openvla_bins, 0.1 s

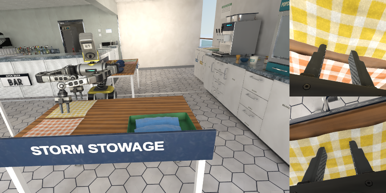R -636 19 1478, 6 92 38, 100 -5 -3, 40. L -636 121 1223, 5 98 18, 100 -5 -3, 40. Base. Camera 1377, -6 -93 -38

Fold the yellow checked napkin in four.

129 133 130 128 128 128 93 127 133 129 128 128 128 93 128 128 128
